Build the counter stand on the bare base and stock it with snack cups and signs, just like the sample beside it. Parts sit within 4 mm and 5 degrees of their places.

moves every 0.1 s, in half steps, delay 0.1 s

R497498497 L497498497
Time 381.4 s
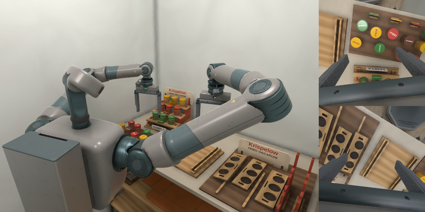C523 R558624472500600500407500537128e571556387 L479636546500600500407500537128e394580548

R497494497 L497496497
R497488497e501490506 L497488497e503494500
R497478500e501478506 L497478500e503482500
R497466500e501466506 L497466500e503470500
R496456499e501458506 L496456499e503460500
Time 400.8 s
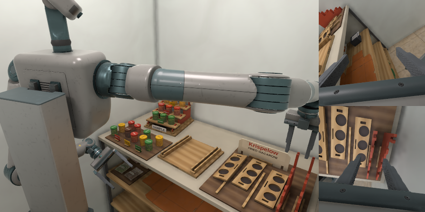C523 R635635433500600500575500434047e568549384 L447694472577544453436550442128e344653437

hold
hold
hold
R497508497
R495526496
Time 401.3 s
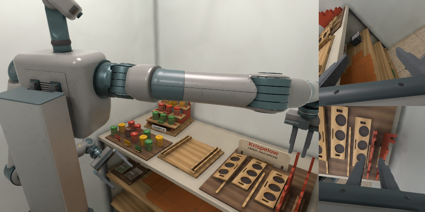C523 R635635433500600500575500434034e568549384 L447694472577544453436550442128e344653437

R495556496
R494584498
R497606497
R496616499
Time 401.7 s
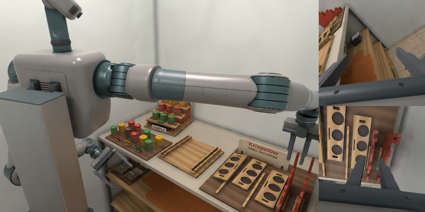C523 R635648432500600500575500434034e569551387 L447694472577544453436550442128e344653437

R496608499
R496592499
R497566497
R497546497
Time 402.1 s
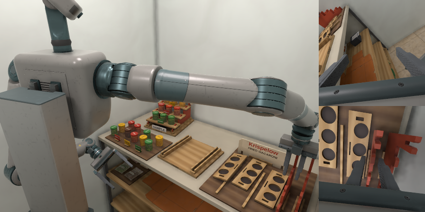C523 R635665432499600500575500434034e571557393 L447694472577544453436550442128e344653437

R498524499
hold
hold
hold
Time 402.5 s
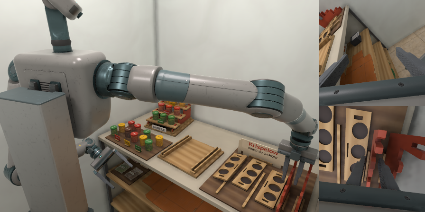C523 R635669432500600500575500434034e572558395 L447694472577544453436550442128e344653437

R496496499502500501466
hold
hold
hold
hold
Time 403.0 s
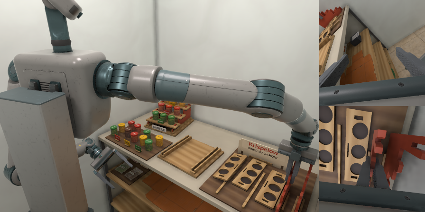C523 R635669432499600501575501434009e572558395 L447694472577544453436550442128e344653437

R496484499
R496468499
R493450502
R486440510
R465444531
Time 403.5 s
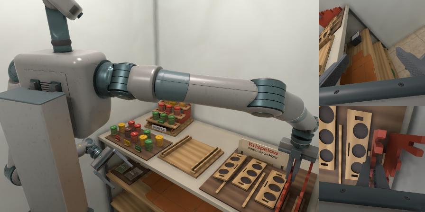C523 R634664433500600500575501434009e571555391 L447694472577544453436550442128e344653437

R441454557
R419468580
R407478591
R402486595
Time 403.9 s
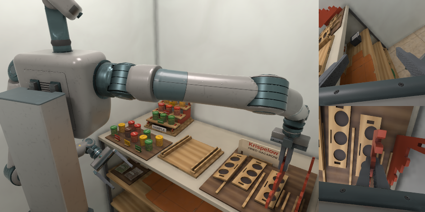C523 R625657443500600500575500434009e570552388 L447694472577544453436550442128e344653437

R401492597
R400494595499502502500
R402496595
R402496595
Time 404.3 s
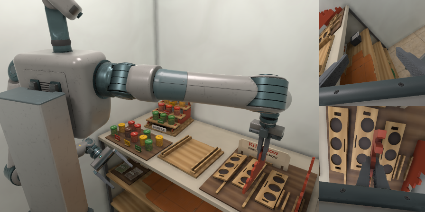C523 R608656459500600500574500433009e571554392 L447694472577544453436550442128e344653437

R401496597
R399494597
R400496595e515522559
R402496595e514524569
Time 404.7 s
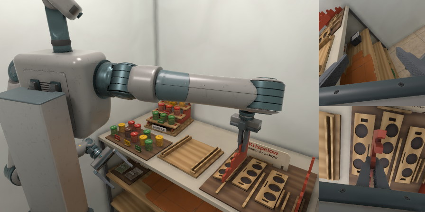C523 R591656477500600500574500433009e573559401 L447694472577544453436550442128e344653437

R402496595e514522578
R402496595500502500500
R402494595
R402496595
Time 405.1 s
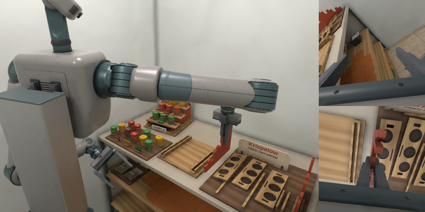C523 R575656493500600500574500433009e576563415 L447694472577544453436550442128e344653437

R400496595
R400496595
R402494595
R402496595
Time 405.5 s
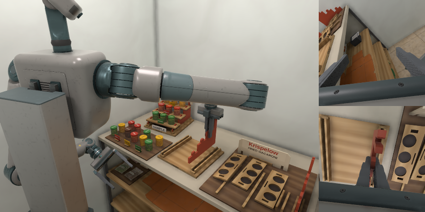C523 R558655510500600500574500432009e575569432 L447694472577544453436550442128e344653437

R402496595e482524614
R402498595e475524616
R404500594502502501500e472518613
R414504582e469520599
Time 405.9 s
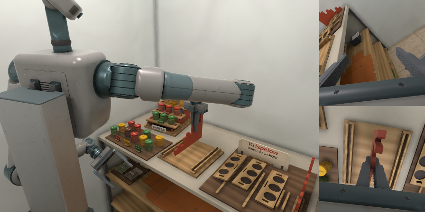C523 R542655527500600500574500432009e571573452 L447694472577544453436550442128e344653437

R427508567
R450514545
R471518525
R487516509
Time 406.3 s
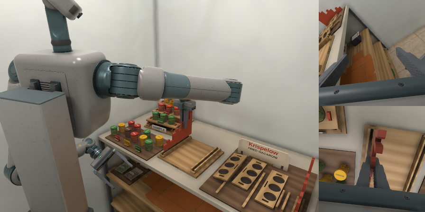C523 R530658539499600500573500432009e567576464 L447694472577544453436550442128e344653437

hold
hold
hold
hold
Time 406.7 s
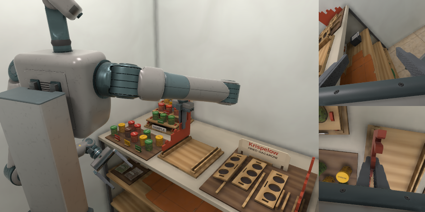C523 R530659539499600500573501432009e567577464 L447694472577544453436550442128e344653437

R499500497
R499502497498500499500
R501506498
R498506499
R498508499501500498500
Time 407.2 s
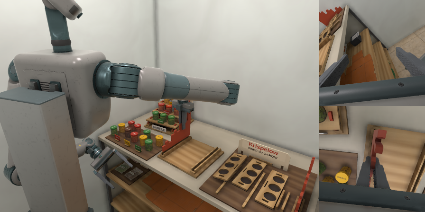C523 R530661539499600500573500432009e567577464 L447694472577544453436550442128e344653437

R498508499
R498510499
R498510499
R498510499
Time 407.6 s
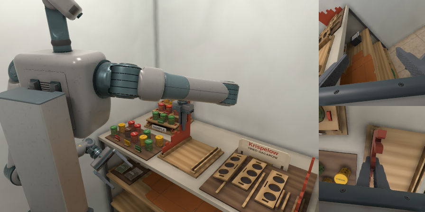C523 R530663539500600500573500432009e566578465 L447694472577544453436550442128e344653437

R498510499
R498510499
R496510499
R496510499
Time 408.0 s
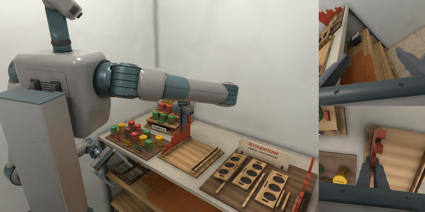C523 R530665539500600500573500432009e566579465 L447694472577544453436550442128e344653437

R497510497
R499510497
R498510499
R498506499
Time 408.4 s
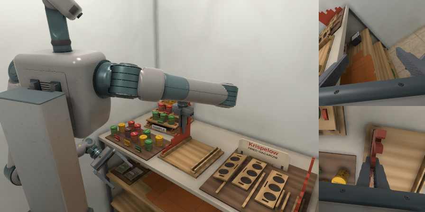C523 R530668539500600500573500432009e566581465 L447694472577544453436550442128e344653437

hold
hold
R496498499500500500525
R496496499
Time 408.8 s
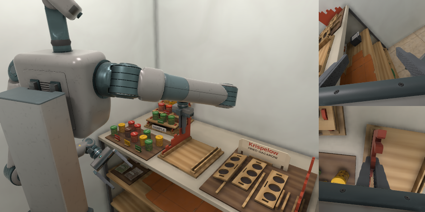C523 R530668539500600500573500432026e565581465 L447694472577544453436550442128e344653437

R498492499
R498486499
R498472499
R496456499
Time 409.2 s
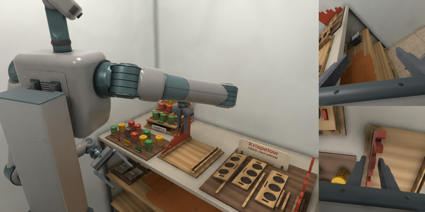C523 R530666539500600500573500432034e566580465 L447694472577544453436550442128e344653437

R496434499
R499420496
R510420486
R523430472
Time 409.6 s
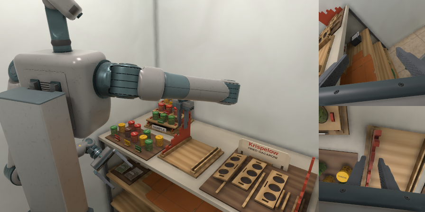C523 R531654539500600500573500432034e568575463 L447694472577544453436550442128e344653437

R548446448498500499500
R572460424
R587470410e532466397
R593478403499500497500e528468389
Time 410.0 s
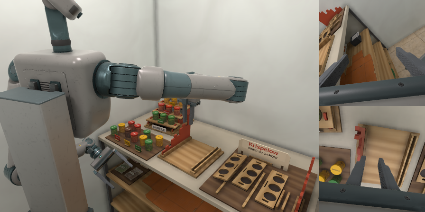C523 R541647528500600500573499432034e573569450 L447694472577544453436550442128e344653437

R593484401e522470389
R593488401497498497500e517470392
R593488403
R593488403
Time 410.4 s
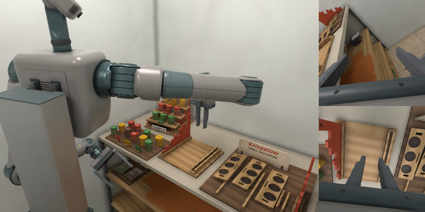C523 R558644511502600499574498432034e576564430 L447694472577544453436550442128e344653437

R593488401499500497500
R593490401
R593488401497500497500
R593488403
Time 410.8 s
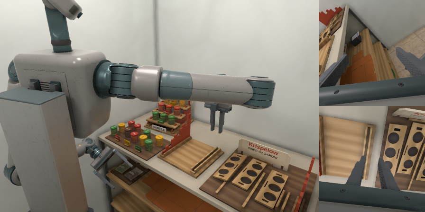C523 R575643494502600498574497432034e575559412 L447694472577544453436550442128e344653437

R595488404
R593488401499498497500
R593488401
R593488401
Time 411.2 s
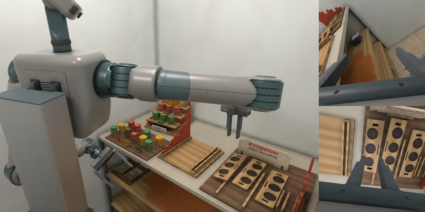C523 R591641477503600497574496433034e573555398 L447694472577544453436550442128e344653437

R593488401497500497500
R595488402
R595488404
R595488404499500497500
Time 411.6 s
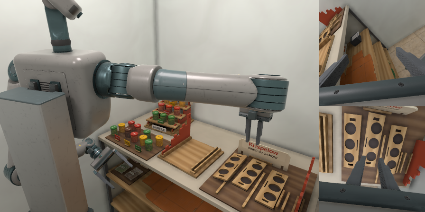C523 R608640460504600496574494433034e570551389 L447694472577544453436550442128e344653437

R593488401
R593488401499498496500e489496474 Le500500500
R593490401
R593490403497500495500
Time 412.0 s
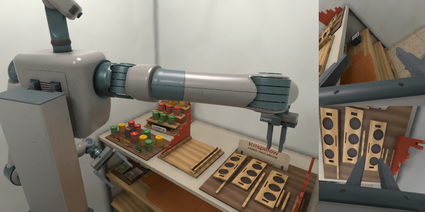C523 R625638443505600496575494434034e568550384 L447694472577544453436550442128e343653437

R587494408497500497500
R577498419
R559504439
R538508457499500497500
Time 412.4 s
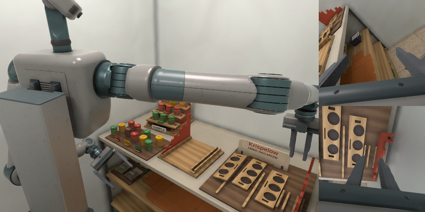C523 R639638429505600495575492434034e568550384 L447694472577544453436550442128e343653437

R518506476
hold
hold
hold
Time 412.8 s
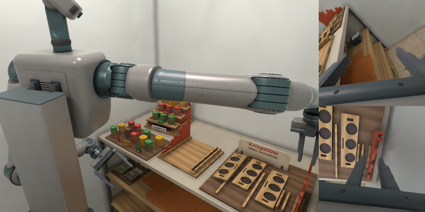C523 R642639426506600494575492434034e568551385 L447694472577544453436550442128e343653437

R498512499
R501528498
R501554496
R504576495
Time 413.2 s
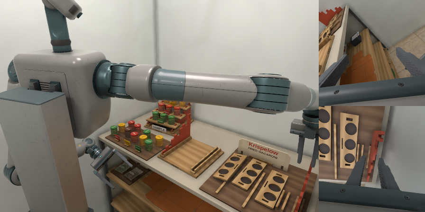C523 R642644426506600494575491434034e569551386 L447694472577544453436550442128e343653437

R504594495
R504598493
R502590492
R502572492
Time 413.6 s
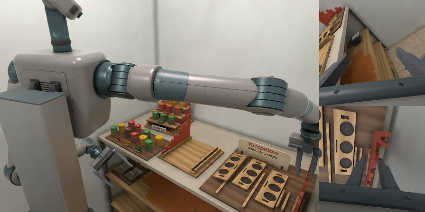C523 R643661425506600494575492434034e571556393 L447694472577544453436550442128e343653437

R502552494
R501534498
R499518497
hold
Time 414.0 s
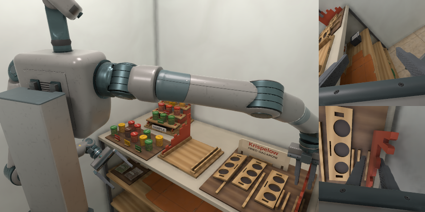C523 R644669424506600494575491434034e572559397 L447694472577544453436550442128e343653437

hold
hold
R496496499500500500466
hold
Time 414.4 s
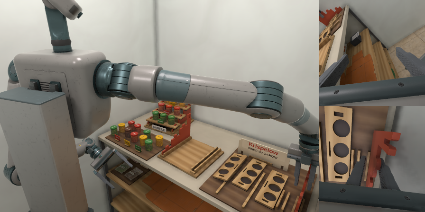C523 R644669424506600494575491434020e572559397 L447694472577544453436550442128e343653437

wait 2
R496494499
R496482499
R496466499
R493450502
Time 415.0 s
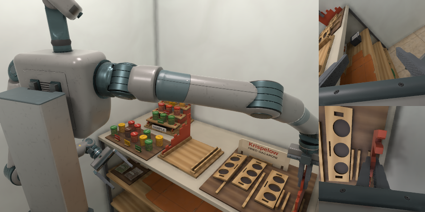C523 R644668424506600494575491434009e572558396 L447694472577544453436550442128e343653437

R484442512
R464446535
R441454557
R421468578501500503500
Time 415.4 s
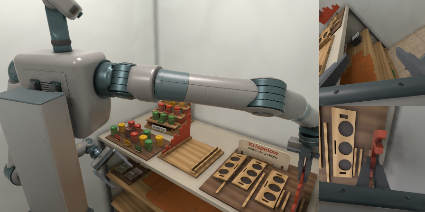C523 R641659428507600494575491434009e571554391 L447694472577544453436550442128e343653437

R412478588
R407488593503502503500
R406492594503502503500
R404496594503502503500
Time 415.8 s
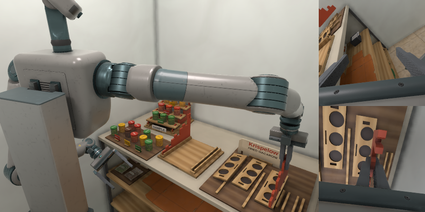C523 R626656443506600495574492434009e570553389 L447694472577544453436550442128e343653437

R406496594503500503500
R406496594503500503500
R404496594
R404496594503502503500
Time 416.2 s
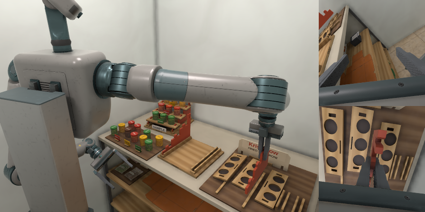C523 R610656460504600497574494433009e572555394 L447694472577544453436550442128e343653437

R404496594
R406496594503502505500e515518555
R406496594e516516564
R406496594503500503500
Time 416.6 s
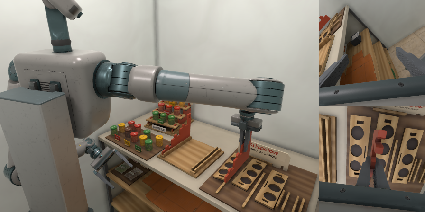C523 R594656476503600498573496432009e574558402 L447694472577544453436550442128e343653437

R406496594503500503500
R407498593
R410500589
R421506578501500503500
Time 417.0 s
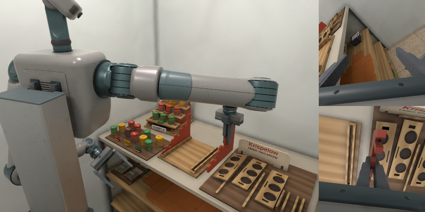C523 R579656493501600499573498432009e576562415 L447694472577544453436550442128e343653437

R437510560
R459516538
R476518518502500501500
R490514505
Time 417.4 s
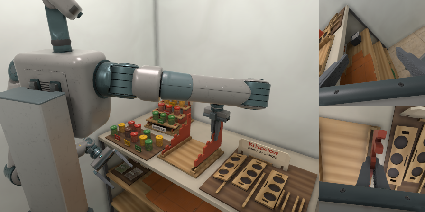C523 R569659503500600499573499432009e576565423 L447694472577544453436550442128e343653437

hold
hold
hold
hold
hold
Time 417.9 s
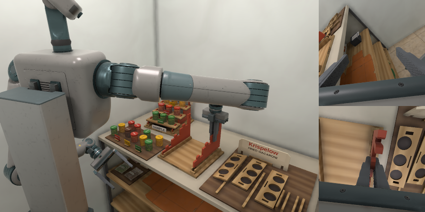C523 R569660504500600500573500432009e576566424 L447694472577544453436550442128e343653437

hold
R496500499
R496504499
R496506499
R498506499
R499508497
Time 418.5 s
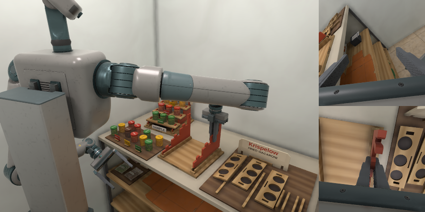C523 R568661504500600500573500432009e576566424 L447694472577544453436550442128e343653437

R497510497
R497510497
R496510499
R498510499
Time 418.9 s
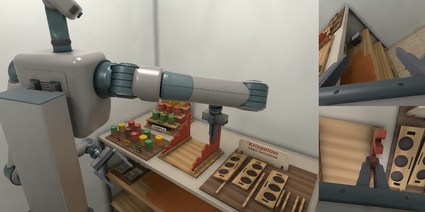C523 R568664504500600500573500432009e576567424 L447694472577544453436550442128e343653437

R498510499
R498510499
R496510499
R496510499
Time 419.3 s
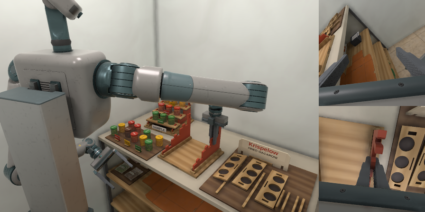C523 R569666504500600500573500432009e576568425 L447694472577544453436550442128e343653437

R496510499
R496512499
hold
R498504499
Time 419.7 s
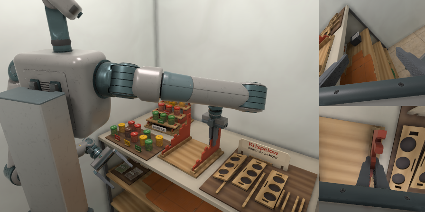C523 R568668504500600500573500432009e575569426 L447694472577544453436550442128e343653437

R498496499
hold
hold
hold
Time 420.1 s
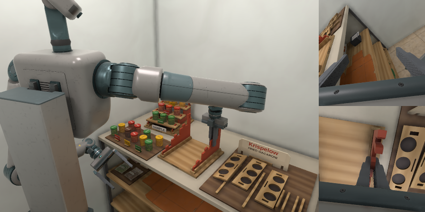C523 R568668504500600500573500432009e575569425 L447694472577544453436550442128e343653437

hold
R497496497
R497496497500500500525
R497494497
R496492499
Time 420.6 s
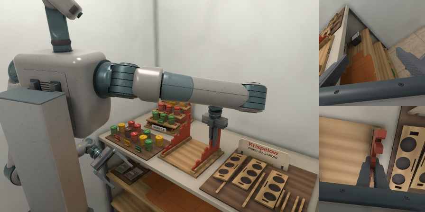C523 R568668504500600500573500432029e575569425 L447694472577544453436550442128e343653437

R498490499
R498482499
R498466499
R496444499
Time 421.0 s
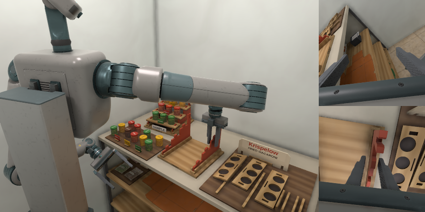C523 R569666504500600500573500432034e576568425 L447694472577544453436550442128e343653437

R496420499
R499412496500496500500
R501426490498486499500
R504454480497468497500
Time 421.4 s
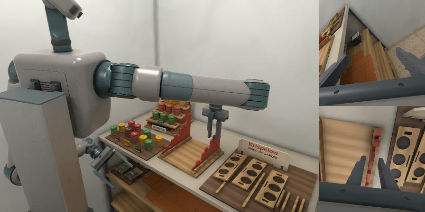C523 R569654503500600500574500433034e576563421 L447694472577544453436550442128e343653437

R510488468493448496500
R514512456491432495500
R516530448491420495500
R517538445489416495500
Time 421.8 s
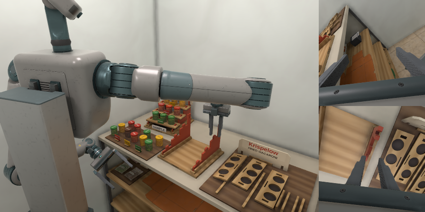C523 R571652498503600497591496459034e576563418 L447694472577544453436550442128e343653437

R517542445489414496500
R518540447487414496500
R518542447486412498500
R519540445484412499500e499496483
